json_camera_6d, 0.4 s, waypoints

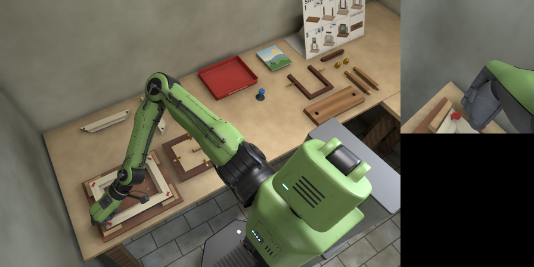R -327 306 1016, -23 63 74, -72 41 -56, 0, tips 21 44 81, 17 47 124, 6 43 74, -10 40 66. Base. Camera 1922, 1 -54 -84
{"arm": {"position": [-0.327, 0.306, 1.016], "rotation": [0.656, 0.662, -0.362, -0.720, 0.405, -0.564], "gripper": 0.000, "thumb": [0.021, 0.044, 0.081], "index": [0.017, 0.047, 0.124], "middle": [0.006, 0.043, 0.074], "ring": [-0.010, 0.040, 0.066]}, "base": [0.000, 0.000, 0.000]}

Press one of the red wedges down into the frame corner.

{"arm": {"position": [-0.328, 0.307, 1.016], "rotation": [0.657, 0.662, -0.362, -0.720, 0.407, -0.562], "gripper": 0.000, "thumb": [0.021, 0.044, 0.081], "index": [0.017, 0.047, 0.125], "middle": [0.007, 0.043, 0.075], "ring": [-0.010, 0.040, 0.066]}, "base": [0.000, 0.000, -0.001]}
